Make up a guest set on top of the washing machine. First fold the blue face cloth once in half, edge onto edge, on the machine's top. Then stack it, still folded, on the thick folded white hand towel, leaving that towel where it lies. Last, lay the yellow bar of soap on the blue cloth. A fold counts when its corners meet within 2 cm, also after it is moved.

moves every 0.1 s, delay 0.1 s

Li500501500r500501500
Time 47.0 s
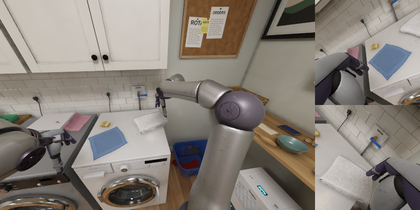C531 R506599394501600500462501592105t516488636i528615637m506616638r482616634 L410595311500600500538500407105t517512636i528385637m506384638r482384634

R496502499t500506501i499494501m500494500r501494500 L500502502t500494501i499506501m500506500r501506500
R489506497500498500500t500511501i499489501m500488500r501488500 L499506506500499500500t500489501i499511501m500512500r501512500
R478513494500497500500t500511501i499487500m500488500r501488500 L498514512500498500500t500488501i499513500m500512500r501512500
R467519492500495500500t500512500i499489500m500488500r501489500 L497521517500497500500t500488500i499511500m500512500r501512500
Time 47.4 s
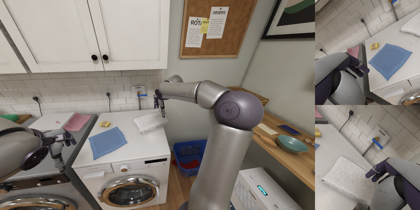C531 R502601393501600500460500592094t517496637i528607639m506608638r483608634 L410597312500600500539500408094t517504637i528393638m506393638r483392634

R459522490501494501500t500511500i499490500m500488500r501489500 L497525521501496500500t500489500i499510500m500512500r501512500
R456524489501494501500t500511500i499489500m500488500r501488500 L497527522501495500500t500489500i499512500m500512500r501512500
R455525488500494501500t500512500i499490500m500488500r501489500 L497528523501496501500t500488500i499511500m500512500r501512500
R456525488500494501500t500511500i499490500m500488500r501488500 L496527524501496501500t500489500i499511500m500512500r501512500
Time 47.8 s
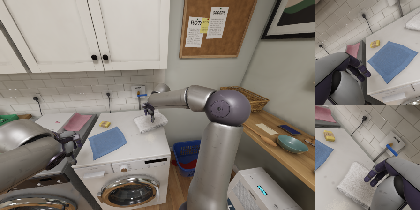C531 R484611388500600500452500588067t517509637i526593638m505593638r484594634 L409608322500600500545501410066t517491637i526408638m506407638r484407634

R456525488501494501500t500509500i499489500m500488500r501488500 L496527523501496500500t500491500i499512500m500512500r501512500
R455526488501493501500t500509500i499488500m500489500r501488500 L497528523501496500500t500491500i499511500m500511500r501511500
R456525488500493501500t500509500i499494500m500495500r500494500 L497526523501496500500t500491500i499506500m500505500r500505500
R456525489500494501500t500499500m500499500r500496500 L496527523501495500500t500500499m500501500r500503500
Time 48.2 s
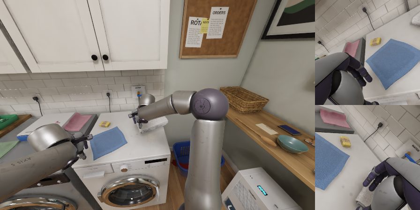C531 R464622383500600501444499583041t517521637i525579638m505579638r486579634 L407620332499600501550501413041t517479637i525422638m505421638r486421634

R458525489500495501500t501507498i499493498m500496499 L496527524501496501500t500492498i499507498m500504499
R461526490500495501500t500502500i500497500m500498500 L497527525501497501500t500498500i500502500m500502500
R463527491500496501500t500506499i500496499m500498499 L496528526501497500500t500495499i500504499m500502499
R467528492500497501500t501513498i499493499m500497499 L495529527t501489498i500506499m500503499
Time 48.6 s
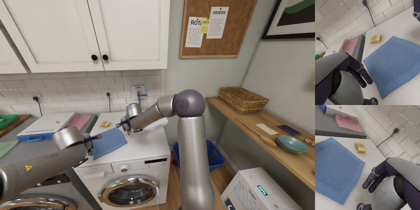C531 R446634378499600501437498578033t517526636i525575638m506576638r486577634 L406633343499600502555502416031t517473636i525426638m506424638r486423634

R474524494500498501500t500501500i500500499m500499500 L496525525500499500500t500499500i500499500m500501500
R483517496500498501500t500497501i500503501m500501501 L498517518t500503501i500496501m500499501
R490509498m500502501 L499509510501499500500
R496504499 L499504504
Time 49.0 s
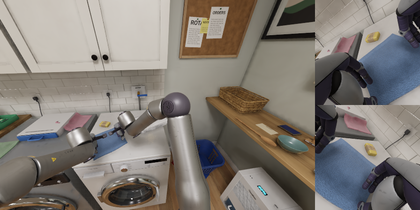C531 R436643376499600501435498576030t517529637i525574638m506575638r486577634 L404642352499600501556502417030t517471636i525425638m506425638r486423634

hold
hold
hold
hold
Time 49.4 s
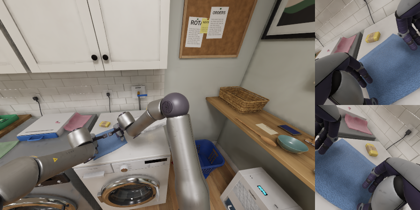C531 R436643376498600501435498576033t517527637i525576638m506576638r486577634 L404643353499600502557502418032t517473636i525424638m506424638r486423634

R501505500 L500506500
R502512500 L501512500
R502517499 L501516500
R502518498 L501518500
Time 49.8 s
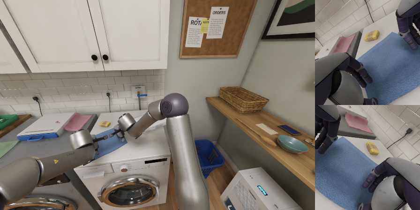C531 R436647376498600502435498576033t517527637i525576638m506576638r486577634 L404646353499600502557503418032t517473637i525424638m505424638r486423634

R501516499 L501516500
R501512500 L500512500
R500509500 L500509499
R500507501 L500508500
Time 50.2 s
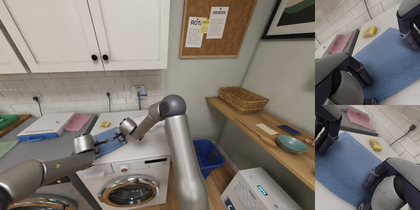C531 R437653375498600502435498576033t517527637i525576638m506576638r486577634 L404652353499600502557503418033t517473637i525424638m506424638r486423634

R500504500
R500503500500500500500 L500502500
Rt499500500
Lt499500501m500499500
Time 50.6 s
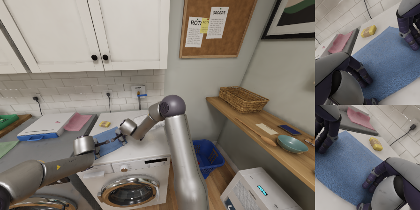C531 R437654375498600502435497576032t517527637i525575638m505576638r486577634 L404653353499600503557503418032t517473637i525424638m506424638r486423634

Rt499504500i500496500m500498501r500496500 Lt500498500i500503500m500502500r500503500
R499503501t500505500i499494500m500496500r501494500 L499502501t500495500i499505500m500505500r500505500
R498502503t500505500m500495500 L498502503t500495500i499506500r500505500
R497502503t500505500i499494500m500495500r501494500 L498502503t500495500i499506500m500505500r500505500
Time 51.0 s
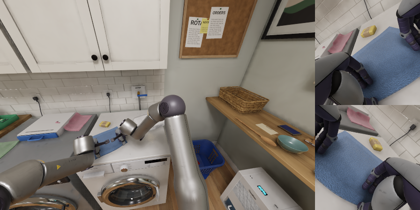C531 R436654376498600502435497576026t517530637i524572638m506573638r486572634 L404653353499600503557503418027t517471637i524427638m505427638r486426634

R497502503t500504500i499494500m500496500r501494500 L498502503t500496500i499506500m500504500r500505500
R498502503t500504500i499494500m500496501r501494500 L497502503t500496500i499506500m500504500r500505500
R498502502t500505500i499493500m500496501r501494500 L497502503t499495500i499506500m500504501r500505500
R498502502t500505500i499493499m500496500r501494500 L498503503t499495500i499506500m500504501r500505500
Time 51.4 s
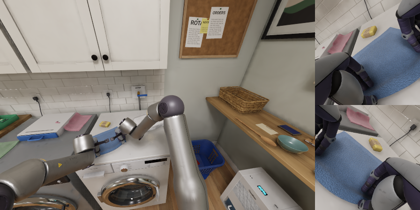C531 R435654377498600502435497576015t517534637i524566639m506567638r487565634 L403653355499600503557503418017t517467637i524434638m505432638r487432634

R498502502t499505500i499492499m500495500r501494500 L498503502t499494500i499507500m500505500r500505500
R498503502t499505500i499492499m500495500r501494500 L498503502t500499499i499507499m500506499r500505500
R498502502t499505500r501494500 L498504502i499507499m500507499r500505500
R499502502t499505500i499494499m500496500r501494500 L498503502i499507499r500505500
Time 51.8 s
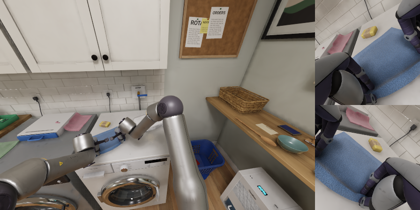C531 R434654378498600502435497576004t517539637i523558638m506560638r488558634 L402653356499600503557503418010t517466637i523441638m506438638r487438634

R499503501t499502499i499494498m500495500 Lm500505500r500505500
Lm500505500r500505500
R500502501i500497499m500495500 Lt500498500m500505500r500505500
R500499501t500504499m500499500 L499500501i500503499m500506500
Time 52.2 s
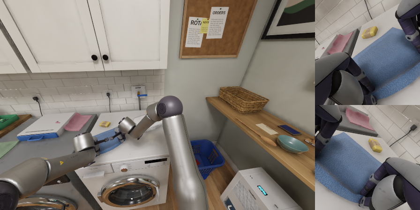C531 R434654378498600502435497576002t517538637i523556638m506557638r488553634 L402653356499600503557503418007t517468637i523445638m506443638r488445634

R499495501t501516495i499492497m500497498 L499495501t501487497i499508497m500503498
R498489502t502527490i499485494m500494496 L498490502t502474492i499514494m500506496
R498485502t503535485i498481491m500491494 L498486503t503466487i498520491m500508495
R499486502 L499486502
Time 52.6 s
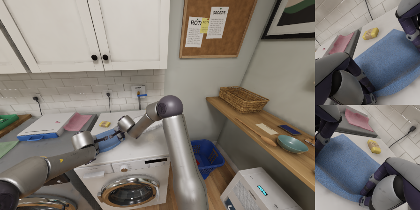C531 R433650379498600502435498576000t517540637i523556638m506556638r488553634 L401650357499600502557502418001t517464637i523446638m505447637r488447634

R499490501 L499489501m500508496
R499495501i498480491 Lt503468487
Rm500490495 Lm500508496
R500500500
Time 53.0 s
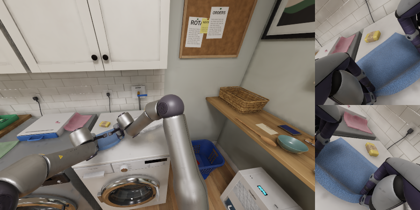C531 R433647379498600502435498576000t517541637i523557638m506557638r488553634 L401646357499600502557502418000t517463637i523445638m505448637r488447634

hold
R500499501 L499498501t503468486
R497493504 L497493504501500501500
R494486508i498479491 L494487508502500501500
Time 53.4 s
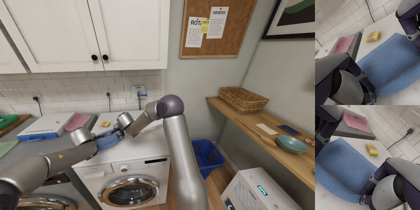C531 R433646380498600502435498576000t517541637i523557638m506557638r488553634 L401646357499600502557503418000t517463637i523445638m506448637r488447634

R490478514501501500500 L490478513503500502500
R486473519 L487473519505501502500
R482476524t503533485m500490495 L482476524506501502500
R479486527 L479486527507500503500
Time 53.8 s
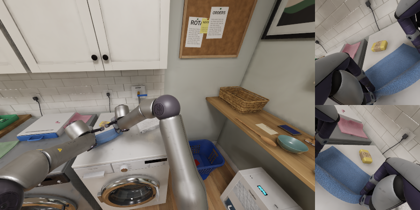C531 R428636387498600502435497576000t517541637i523556638m505556638r488553634 L396636364496600508556509418000t517463637i523445638m505448637r488447634

R478498528500501499500 L479498528507500503500
R479508528 L479508528506501503500
R482517524 L482517524504501502500t503468487
R486521520 L486521520503500501500
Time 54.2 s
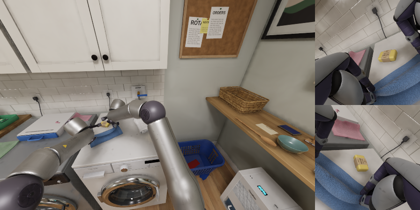C531 R418637399499600502436498577000t517541637i523556638m505556638r488553634 L387636377493598517555518418000t517463637i523445638m506448637r488447634

R489522517 L488522516
R491521513 L490521513
R494518508 L494518509
R496514505 L496514505
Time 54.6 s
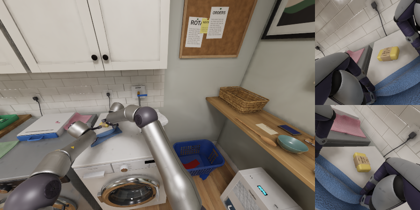C531 R414647405499600502436498577000t517541637i523556638m506556638r488553634 L382646383492598518555520419000t517463637i523445638m505448637r488447634

R498507502 L498507502
R500503501
R501500500
hold
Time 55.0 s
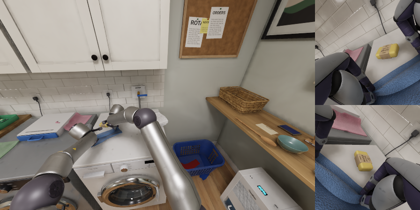C531 R413649406499600502436498577000t517541637i523556638m505556638r488553634 L381649384492598519555520419000t517463637i523445638m505448637r488447634

Lt503469487i498521490
Rt502522491i499490496m500497497r499506500 Lt502478492i499510495m500500498r499494501
Rt500502497i501506499m500510499r499513500 Lt500496498i501493499m500486501r499486501
Rt499487500i502517500m500517500r498525502 Lt500509501i502481500m500480502r498478500
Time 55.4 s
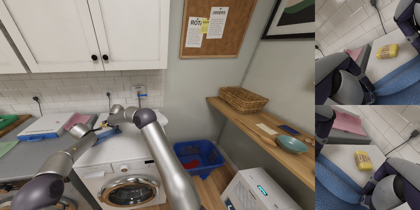C531 R413649406499600502436498577000t517541637i523557639m506557638r488556634 L381649384492598519555520419001t517462636i523444638m505446637r488444634

Rt499484500i502519499m500514499r498517500 Lt499513501i502482500m500484500r498481500
Rt499484501i502516499m500512500r499510499 Lt499514501i501484499m500487499r499490499
Rt500493500i501506499m500506500r500503498 Lt500506500i501494500m500493499r500496499
Rt500499500i500501500 Lm500496500
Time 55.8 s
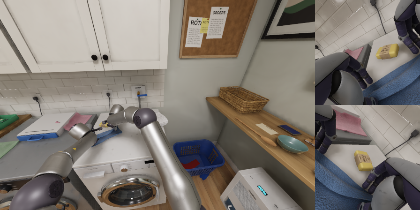C531 R413649406499600502436498577032t516527636i525577638m505575637r486576634 L381649384492598519555520419032t516473637i525424638m505426637r486424634

Li500501500
Li500501500
hold
hold
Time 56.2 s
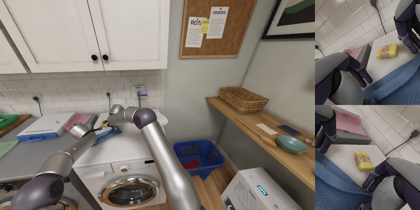C531 R413649406499600502436498577033t516527637i525577638m505577638r486577634 L381649384492598519555520419034t517474637i525424638m505423638r486423634

hold
hold
R500499500 L500499501
R500494501 L500494501
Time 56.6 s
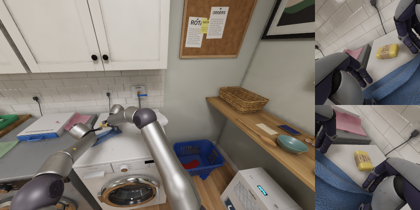C531 R413649406499600502436498577033t516527637i525576638m506577638r486577634 L381649384492598519555520419034t517474637i525424638m506423638r486423634

R499488501 L500488500
R499481500 L499480500
R501477499500500501500 L500477499500501500500
R507481493502502502500 L506482492499504501500
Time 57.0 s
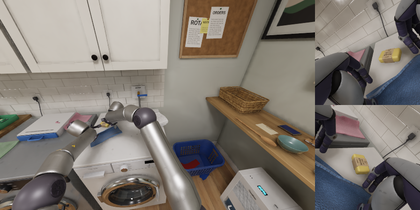C531 R413643406498600502436497577033t516527637i525576638m505577638r486577634 L381642384492598519555520419034t517474637i525424638m506423638r486423634

R513490486505503503500 L511491484498506501500
R516499481505502504500 L513498480497507500500
R515504480504502504500 L513503479497507500500
R512505482503502503500 L511504482497506500500
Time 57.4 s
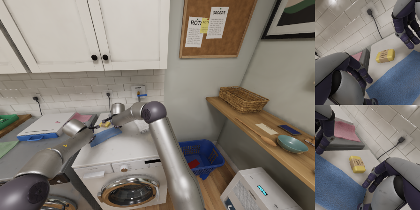C531 R419639400494599509439489579033t516527637i525576638m506577638r486577634 L386639377493598516547518414034t517474637i525424638m506423638r486423634

R510505485502501503500 L509504486498505500500
R506504491 L506503492499503500500
R502501497501500501500 L502501496
L500501499
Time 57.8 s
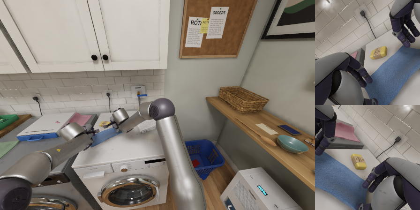C531 R422641395491599512441485579033t516527637i525576638m506577638r486577634 L389640372493599515541516410034t517474637i525424638m505423638r486423634

hold
R500500500
R500504500 L501504499
R501510500 L503510498
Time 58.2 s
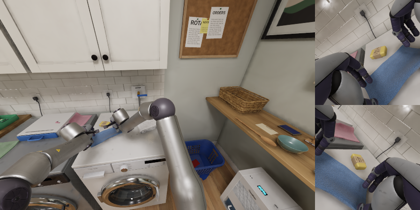C531 R422641395491599513441484579033t516527637i525576638m506577638r486577634 L389640372493599515542516410034t517474637i525424638m505423638r486423634

R501517501 L503516498
R501521501 L503521498
R501521501 L503521498
R501516501 L503516499
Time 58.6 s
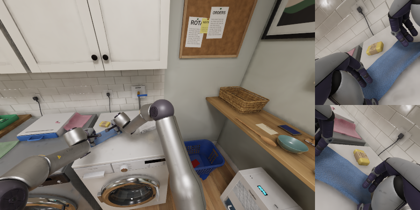C531 R422649395491599513441484579033t516527637i525576638m505577638r486577634 L390648371493599514542516410034t517474637i525424638m505423638r486423634

R501512501 L501512499
R500508500 L500509499
R500506500 L500506500
R500503500
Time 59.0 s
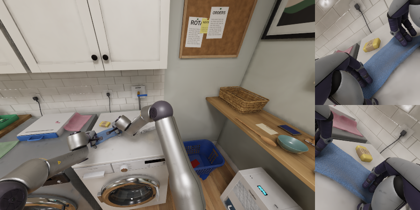C531 R423653395491599513441484579033t516527636i525576638m506577638r486577634 L391653371493599515542516410034t517474637i525424638m506423638r486423634

Lt500499500
hold
hold
R499503501t500504500i500495500m500496500r500495500
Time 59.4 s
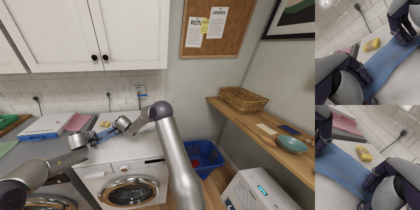C531 R423653395491599513441484579033t516527636i525576638m506577638r486577634 L391653371493599515542516410033t516473637i525424638m506423638r486423634

R498503502
R497503504i500495500m500496500
R497502504t500503500i500495500m500496500r500495500
R497502503t500503500i500495500m500496500 Lm500501500
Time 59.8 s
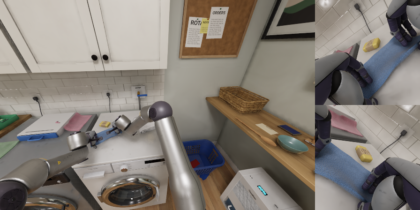C531 R422653397491599513441484579025t516530636i524571638m506572637r486572634 L391653371493599515542516410033t516473637i525424638m506423638r486423634

R497502503i500495500m500496500r500496500
R497502503t500503501i500495500m500496501r500495500
R498502503t500504500i500495500m500496501
R498502503t500504500i500495500m500496501r500495500
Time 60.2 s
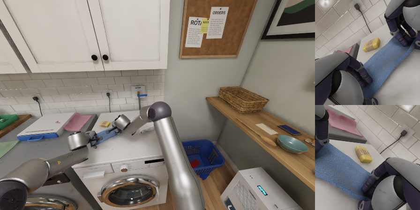C531 R421653398491599513441484579017t516532637i524565638m506566637r487566634 L391653371493599515542516410033t516473637i525424638m505424638r486423634

R498502502t500506500i499494500m500495500r500495500
R498502501i499494500m500495500r500495500
R498502501t500504500i499493500m500495500r500495500 Lt501500501
R499503501t500502499i499492499m500494500r500495500
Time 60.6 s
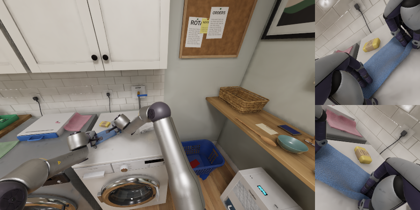C531 R420653399491599513441484579011t517534638i523561639m505562638r487561634 L391653371493599515542516410033t516473637i525424638m505424638r486423634

Ri499492498m500494499r500495500
R499502500m500496499r500495500
R499499500499500500500t501518495i499491497m500495497r500496500
R499496501t503530490i499486494m500493495 Lt501501500
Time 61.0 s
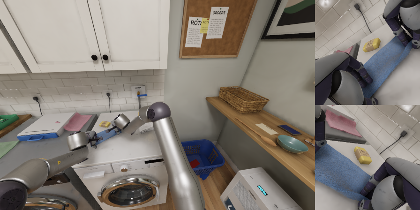C531 R420653399491599513441484579008t516532638i523554638m505559639r488555634 L391653370493599515542516410032t516473637i525424638m505424638r486423634

R499493501t504536486i499482492m500491495
R499494501m500491495
Rt504533486m500490495 Lt501501500
Rt504533486i498481491
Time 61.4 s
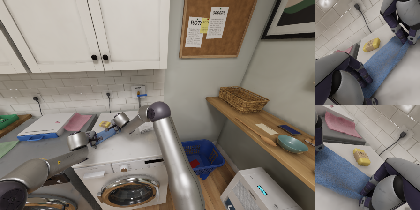C531 R420651399491599512441485579002t516537637i523554638m506559638r488553634 L391653370493599515542516410032t516473637i525424638m506424638r486423634

Rt504534486m500489495
Lt501499500
R499498501 L499503502t500495500i500505500m500505500r500505500
R498495501m500488494 L498503503
R497494501i498479490 L498503504t500494500i500505500m500505500r500505500
R498493502 L498503505t500495500i500505500m500505500r500505500
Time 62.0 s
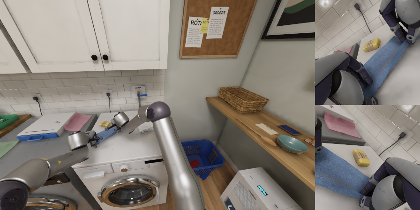C531 R419650399491599512441485579002t517538637i523555638m506559638r488553634 L391653371494599514541516410027t517471637i524427638m506428638r486427634

R498495502 L498502505t500495500i500505500m500505500r500505500
R498497501 L498502504t500495500i500505500m500504500r500505500
R499499500 L498502504t500494500i500505500m500505500r500505500
L498502504t500494500i499505500m500505500r500505500
